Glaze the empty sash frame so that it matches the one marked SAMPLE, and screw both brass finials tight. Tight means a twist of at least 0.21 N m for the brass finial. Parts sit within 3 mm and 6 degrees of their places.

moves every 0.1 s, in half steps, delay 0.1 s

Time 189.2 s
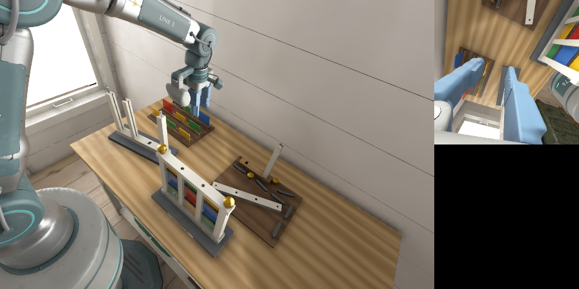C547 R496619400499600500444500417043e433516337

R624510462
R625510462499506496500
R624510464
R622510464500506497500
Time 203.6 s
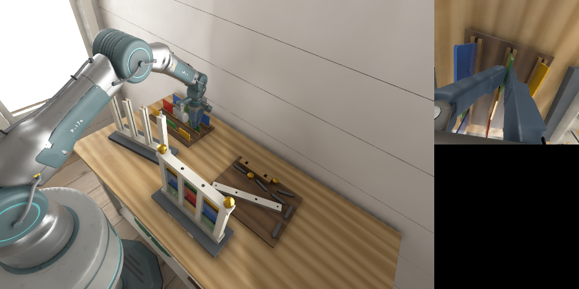C547 R490679448500600500435500424003e448561380

hold
R499478498
R497452497
R492418496502496499500
R481398493500494500500
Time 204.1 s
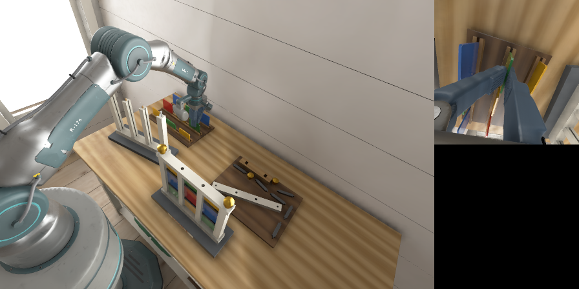C547 R490675448500600500435500424003e448559379

R461390488500494500500
R442396482498494501500
R421408478498492501500
R406422474497490502500
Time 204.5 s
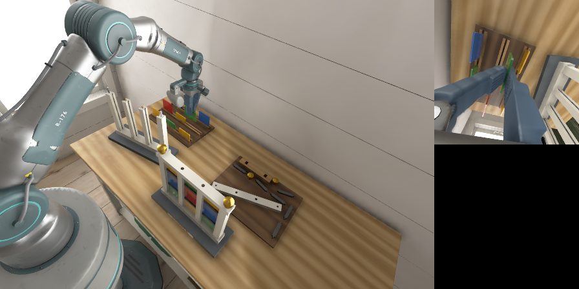C547 R483655447500600500439500421003e441545373

R398434471498490501500
R395438470498492501500
R393438469499492503500
R393438471498494504500
